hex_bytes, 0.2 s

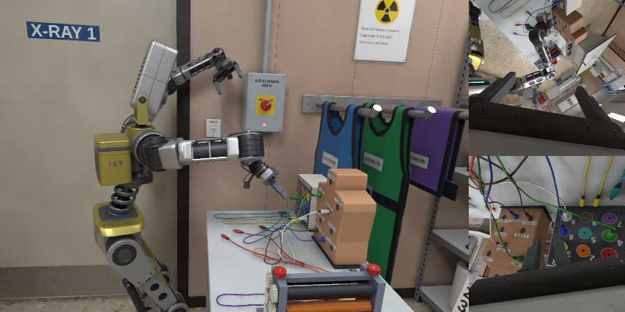R 217 417 1123, 71 64 -28, 4 37 93, 22. L -23 -6 1373, 28 62 -73, 73 -64 -26, 110. Base. Camera 1385, 1 23 97, 100 -4 0

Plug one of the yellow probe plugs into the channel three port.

87BA6F71975479E963CCB800800800800800800000800800800
